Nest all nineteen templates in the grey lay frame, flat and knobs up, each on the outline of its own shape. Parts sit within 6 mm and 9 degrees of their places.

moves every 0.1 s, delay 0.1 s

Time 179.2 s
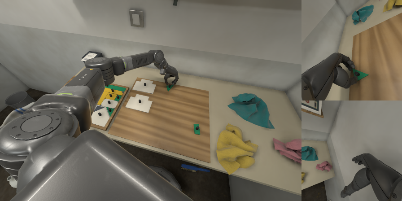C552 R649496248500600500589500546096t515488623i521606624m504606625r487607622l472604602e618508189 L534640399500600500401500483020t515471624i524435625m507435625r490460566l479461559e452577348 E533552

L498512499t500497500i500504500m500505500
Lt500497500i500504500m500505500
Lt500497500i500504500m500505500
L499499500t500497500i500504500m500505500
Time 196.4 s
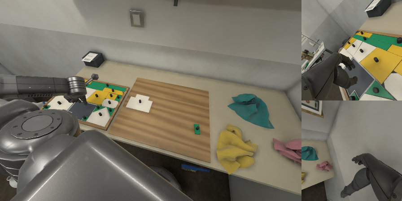C552 R649496248500600500589499546096t515488623i521606624m504606625r487607622l472604602e619509189 L412635355496600500580503440026t515474624i524433626m506432626r490460566l478460559e383547300 E533552

L576500488499518499500
L577500488499519499500
L575500487499519499500
L576500486499519500500
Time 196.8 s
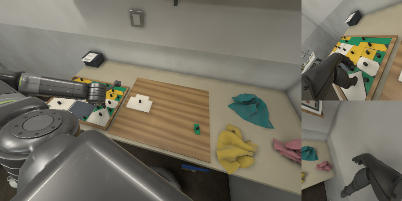C552 R649496248500600500589499546096t515488623i521606624m504606625r487607622l472604602e619508189 L441635350497600500563502423026t515474624i524433626m506432626r490460566l479461560e391554317 E533552

L575500486499518500500
L576500485499518499500e554526551
L576500485499518499500
L576499485500518499500
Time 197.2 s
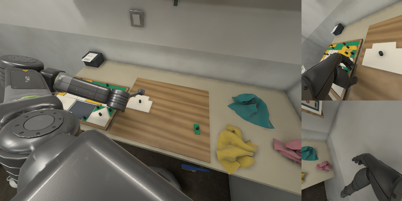C552 R649496248500600500589499546096t515488623i521606624m504606625r487607622l472604602e619508189 L469635344498600500543501410026t515474624i524433626m506432626r490460566l479461560e411565336 E533552

L575500483500518499500
L575500482500518499500e573520528
L574500482499518499500e574515521
L573499483499518500500e572510515
